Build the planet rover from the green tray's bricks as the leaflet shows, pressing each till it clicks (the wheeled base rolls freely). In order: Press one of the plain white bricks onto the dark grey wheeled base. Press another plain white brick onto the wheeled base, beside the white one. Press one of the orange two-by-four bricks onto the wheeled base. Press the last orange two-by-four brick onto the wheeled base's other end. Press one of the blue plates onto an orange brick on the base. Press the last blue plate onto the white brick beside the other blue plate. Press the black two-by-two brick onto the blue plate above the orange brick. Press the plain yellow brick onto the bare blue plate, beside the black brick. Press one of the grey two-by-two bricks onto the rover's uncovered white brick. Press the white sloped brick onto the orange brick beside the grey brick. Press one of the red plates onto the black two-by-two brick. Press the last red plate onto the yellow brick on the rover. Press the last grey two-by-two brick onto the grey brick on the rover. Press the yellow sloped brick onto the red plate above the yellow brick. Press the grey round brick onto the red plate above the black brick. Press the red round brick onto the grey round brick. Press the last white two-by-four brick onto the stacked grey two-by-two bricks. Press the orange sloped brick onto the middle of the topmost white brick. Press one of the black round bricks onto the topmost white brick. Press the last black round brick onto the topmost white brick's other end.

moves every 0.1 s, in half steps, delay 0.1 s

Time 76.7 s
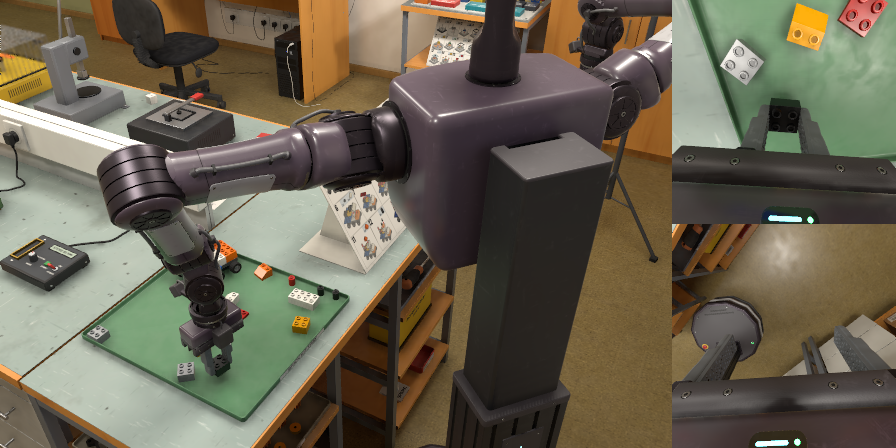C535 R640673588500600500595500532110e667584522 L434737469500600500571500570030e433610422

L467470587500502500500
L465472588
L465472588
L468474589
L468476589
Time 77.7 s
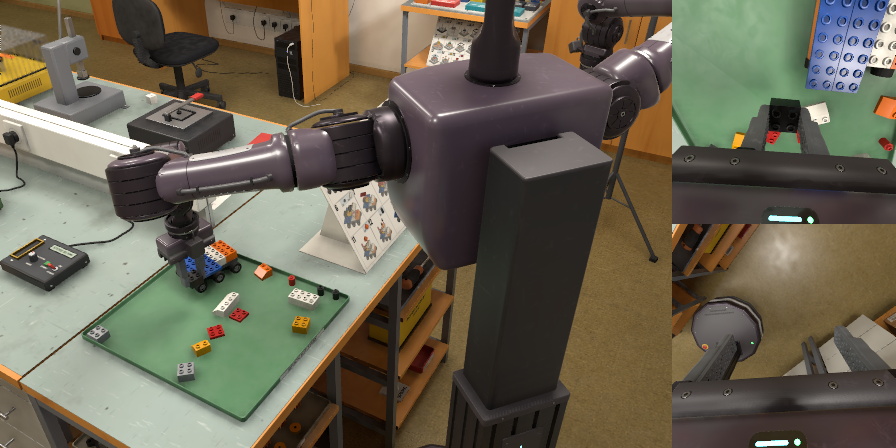C535 R640673588500600500595500532110e667584521 L415724516500600500572500570030e425625449

L468490582
L479506559
L486518534
L494516514
L498508501
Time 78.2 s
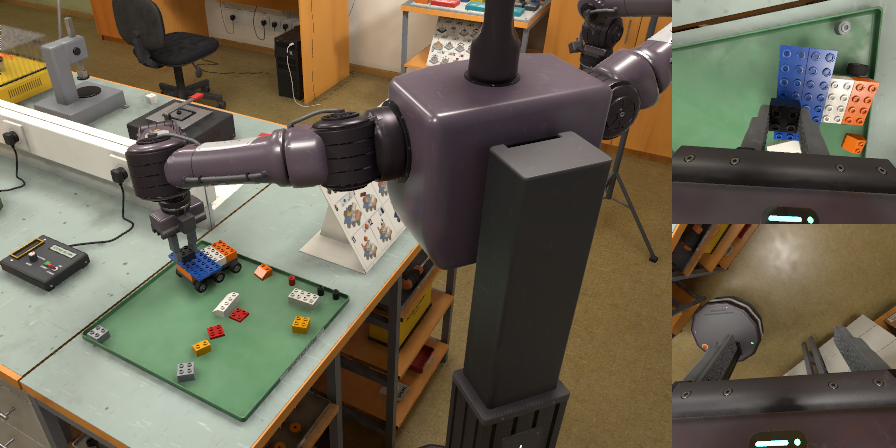C535 R640674588500600500595500532110e667584521 L408724535500600500572500569030e426629468

hold
hold
hold
L503502501
L506502503
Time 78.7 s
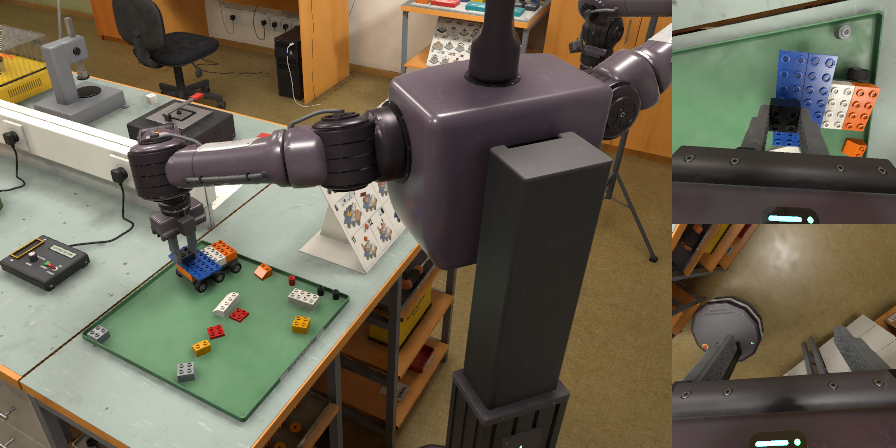C535 R640673588500600500595500532110e667584521 L408725536499600500572500569030e426630469

L505504502
L502508499
L501508497
L501506497
L501504497
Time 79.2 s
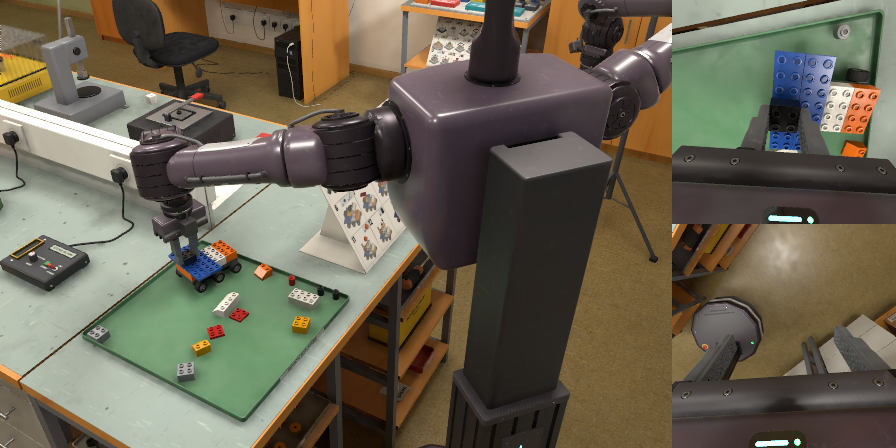C535 R640673588500600500595500532110e667584521 L408727536499600500572500569030e427630470

L501504497
L501506497
L501510497
L500518496
L499526494
